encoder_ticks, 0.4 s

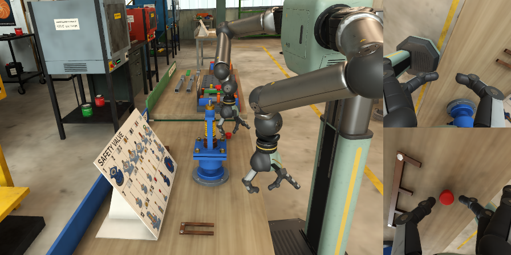R joints 78 53 -124 124 -55 -29 -47, 318 -253 814, 0 0 -100, -94 -35 0, 46, tips 0 -33 145, 23 102 129, 0 31 146, -23 102 129. L joints 79 71 -112 129 -67 -22 -27, 323 322 875, 0 0 -100, 99 16 0, 30, tips 0 25 129, 23 -102 129, 0 -23 131, -23 -102 129. Torso joints 820. Base. Camera 586 1058 1434, -6 -91 -40, -100 8 -4
2936,2656,643,3457,1417,1720,1510,46,0,-33,145,23,102,129,0,31,146,-23,102,129,2948,2856,779,3517,1291,1793,1742,30,0,25,129,23,-102,129,0,-23,131,-23,-102,129,820,0,0,2048

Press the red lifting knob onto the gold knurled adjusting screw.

2929,2657,641,3450,1427,1717,1501,34,0,-25,145,23,102,129,0,25,146,-23,102,130,2948,2856,778,3517,1291,1793,1742,30,0,25,129,23,-102,129,0,-23,131,-23,-103,129,820,0,0,2048
